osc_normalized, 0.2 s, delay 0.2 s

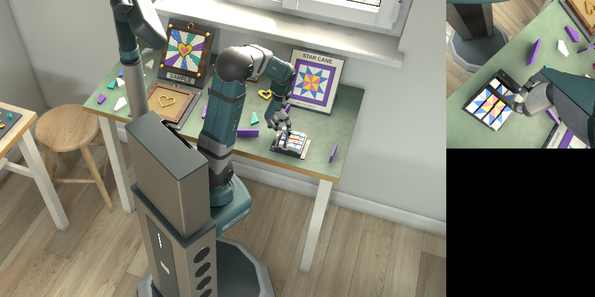R 431 56 825, 29 -53 -80, -39 70 -60, 0, tips 15 36 124, 18 61 109, 6 40 64. Base. Camera -520 -737 2108, 42 51 -75, 76 -64 0

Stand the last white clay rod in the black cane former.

[0.000, 0.000, -0.014, 0.000, 0.000, 0.000, 1.00, 0.000, 0.000, 0.000, 0.000, 0.000, 0.000, 0.000, 0.000, 0.000, 0.000, 0.000, 0.000]
